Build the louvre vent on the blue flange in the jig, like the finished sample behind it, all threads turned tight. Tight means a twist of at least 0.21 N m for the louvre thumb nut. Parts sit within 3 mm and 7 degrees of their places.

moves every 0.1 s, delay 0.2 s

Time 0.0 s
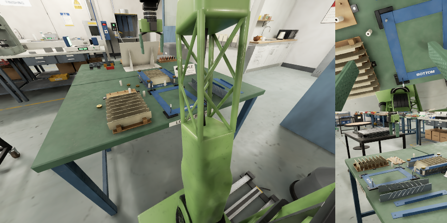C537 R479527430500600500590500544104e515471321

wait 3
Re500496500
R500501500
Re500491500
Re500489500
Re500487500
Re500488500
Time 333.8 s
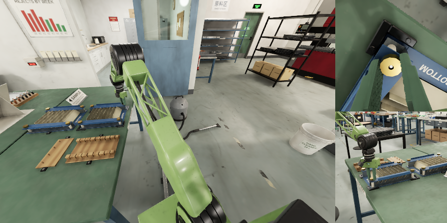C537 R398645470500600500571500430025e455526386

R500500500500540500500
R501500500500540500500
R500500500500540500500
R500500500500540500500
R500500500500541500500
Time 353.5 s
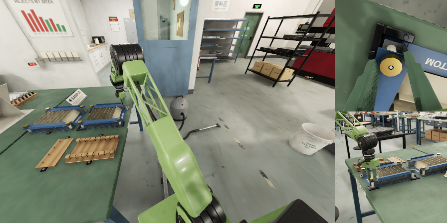C537 R398645470500600500575500434036e455526386

R500500500500459500500
R500500500500460500500
R500500500500460500500
R500500500500460499500
R500500500500460499500
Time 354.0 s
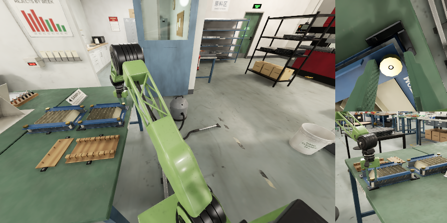C537 R398645470500600500600500496036e455526386

R500500500500460500500
R501500500500460500500
R500500500500460500500
R499500500499459500500
R500500500500459500500
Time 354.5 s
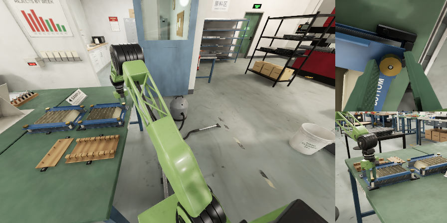C537 R398645470500600500576500565036e455527386

R500500500500460500500
R500499500500460500500
R500500500500460500500
R500500500500460500500
R500500500500460500500
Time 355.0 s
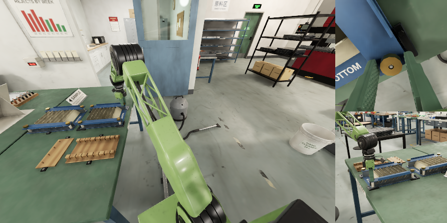C537 R398645470500600500502500600036e455527386

R500501500500460500500
R500500500500459500500
R500500500500459500500
R500500500500467500464
R500500500500484500500
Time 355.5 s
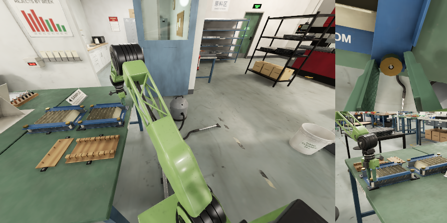C537 R398645470500600500439500579036e455527386

R500500500500496500500
hold
hold
hold
hold
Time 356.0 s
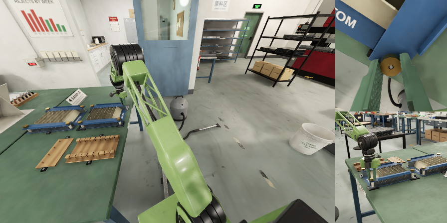C537 R398645470500600500418500557025e455527386

hold
R500500500500506500500
R500500500500512500500
R500500500500519500500
R500500500500524500500
R500500500500529500500
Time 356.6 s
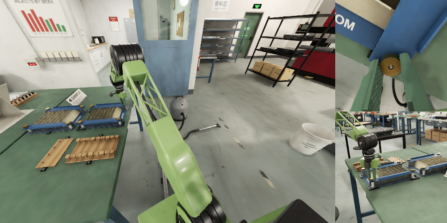C537 R398645470500600500426500567025e455527386

R500500500500533500500
R500499500500534500500
R500499500500534500500
R500500500500535500500
R500500500500535500500
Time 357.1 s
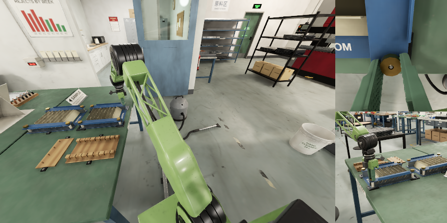C537 R398645470500600500468500595025e455527386

R500500500500535500500
R500500500500535500500
R500500500500534500500
R500500500500534500500
R500500500500535500500
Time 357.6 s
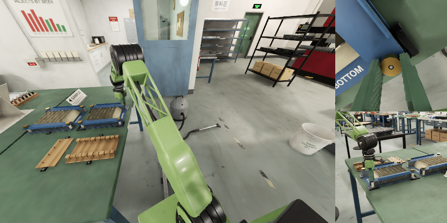C537 R398645470500600500533500595025e455527386

R500500500500535500500
R500500500500535500500
R500500500500534500500
R500500500500530500500
R500500500500525500500
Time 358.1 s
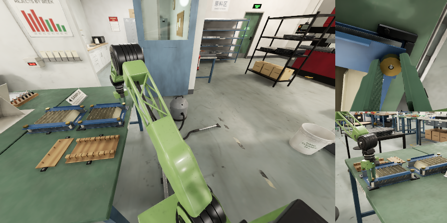C537 R398645470500600500587500550025e455527386

R500500500500523500500
R500499500500522500500
R500499500500522500500
R500499500500523500500
R500499500500523500500
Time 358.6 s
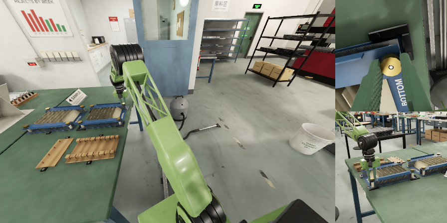C537 R398645470500600500600500506025e455527386

R500499500500522500500
R500499500500522500500
R500499500500523500500
R500499500500523500500
R500499500500523500500
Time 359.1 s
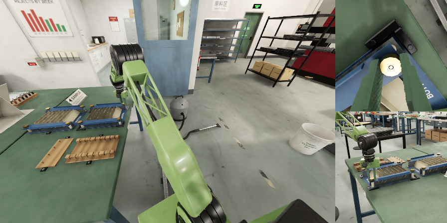C537 R398645470500600500593500464025e455527386

R500499500500523500500
R500499500500522500500
R500499500500517500500
R500499500500511500500
R500499500500509500500
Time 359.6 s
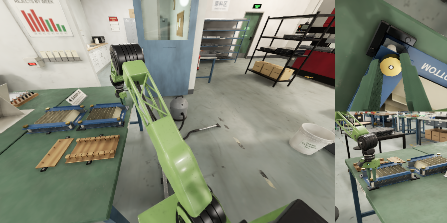C537 R398645470500600500574500433025e455527386

R500499500500509500500
R500500500500498500500
hold
hold
hold
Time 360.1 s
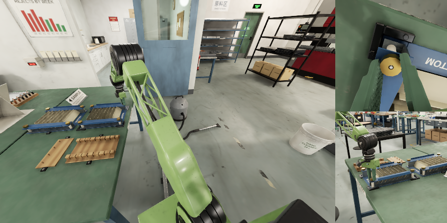C537 R398645470500600500565500424025e455527386

hold
R500500500500505500500
R500500500500511500500
R500500500500516500500
R500500500500516500500
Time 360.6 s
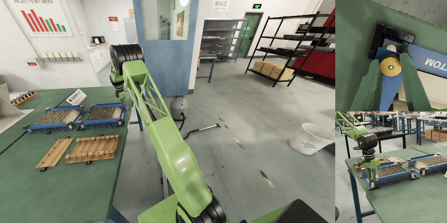C537 R398645470500600500564500423025e455527386

R500500500500510500500
R500500500500505500500
hold
hold
R500500500500502500513
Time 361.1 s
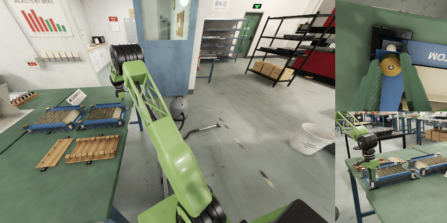C537 R398645470500600500551500414025e455527386

hold
hold
hold
R500495500500500500522
R500486500
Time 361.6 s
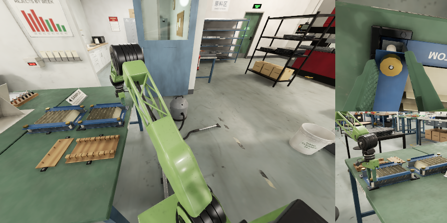C537 R398645470500600500550500413038e455527386

R500473500
R500462500
R500456500
R500456500
R500464500
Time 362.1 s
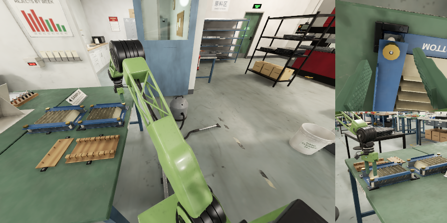C537 R398630470500600500550500413060e458521382

R500475500
R500486500
R500495500
hold
hold
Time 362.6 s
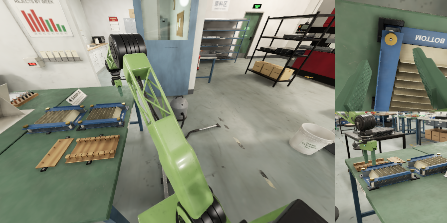C537 R398618470500600500550500413060e460518379

hold
hold
hold
hold
hold
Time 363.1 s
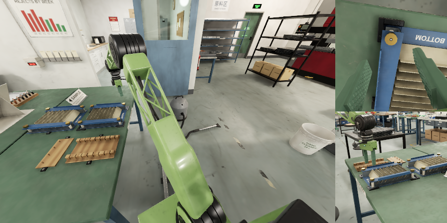C537 R398618470500600500550500413060e460518379

hold
hold
hold
hold
hold
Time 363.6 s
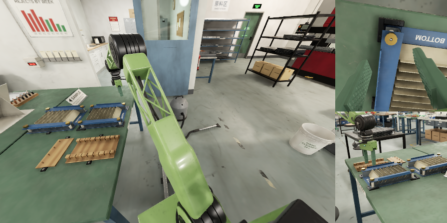C537 R398618470500600500550500413060e460518379

done
